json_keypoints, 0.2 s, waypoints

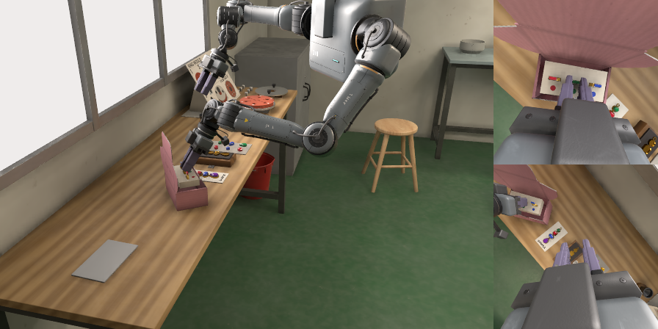R 458 -251 293, 55 10 -83, 38 -91 15, 28. L 594 -7 111, 54 -1 -84, -2 -100 0, 15. Base. Camera 916 1377 767, -33 -85 -42, -93 37 -1
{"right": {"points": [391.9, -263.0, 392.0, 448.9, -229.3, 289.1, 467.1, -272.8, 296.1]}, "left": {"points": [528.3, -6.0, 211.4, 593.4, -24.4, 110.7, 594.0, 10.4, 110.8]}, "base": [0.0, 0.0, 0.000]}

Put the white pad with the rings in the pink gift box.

{"right": {"points": [392.7, -263.3, 392.3, 448.6, -229.3, 288.9, 467.2, -272.7, 295.7]}, "left": {"points": [528.8, -5.7, 161.8, 594.1, -15.8, 61.1, 594.2, 4.2, 61.1]}, "base": [-0.2, 0.0, 0.000]}
